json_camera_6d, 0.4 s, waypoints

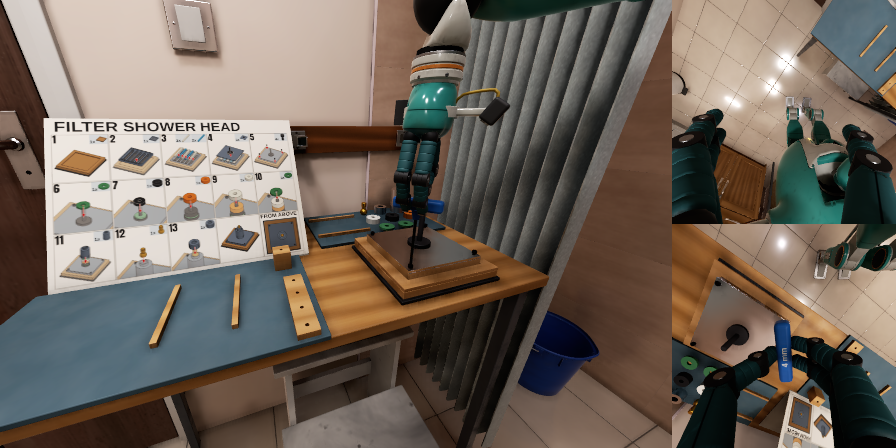R 119 -34 350, -2 93 37, -57 29 -77, 10, tips 0 -14 145, 12 13 146, -12 14 146. L -298 -94 -136, 0 93 37, 62 -29 73, 126, tips 0 75 145, 12 -74 147, -12 -74 147. Base. Head -52 22. Camera 251, 0 -93 -37
{"right": {"position": [0.119, -0.034, 0.350], "rotation": [0.823, 0.221, -0.523, -0.568, 0.292, -0.770], "gripper": 0.010, "thumb": [0.000, -0.014, 0.145], "index": [0.012, 0.013, 0.146], "middle": [-0.012, 0.014, 0.146]}, "left": {"position": [-0.298, -0.094, -0.136], "rotation": [-0.783, -0.228, 0.578, 0.622, -0.293, 0.726], "gripper": 0.126, "thumb": [0.000, 0.075, 0.145], "index": [0.012, -0.074, 0.147], "middle": [-0.012, -0.074, 0.147]}, "base": [0.000, 0.000, 0.000], "head": [-0.900, 0.383]}

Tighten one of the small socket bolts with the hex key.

{"right": {"position": [0.122, -0.033, 0.351], "rotation": [0.048, 0.365, -0.930, -0.999, 0.000, -0.051], "gripper": 0.000, "thumb": [0.000, 0.006, 0.136], "index": [0.012, -0.004, 0.139], "middle": [-0.012, -0.002, 0.140]}, "left": {"position": [-0.298, -0.094, -0.136], "rotation": [-0.783, -0.228, 0.578, 0.622, -0.293, 0.726], "gripper": 0.126, "thumb": [0.000, 0.075, 0.145], "index": [0.012, -0.074, 0.147], "middle": [-0.012, -0.074, 0.147]}, "base": [0.000, 0.000, 0.000], "head": [-0.899, 0.383]}
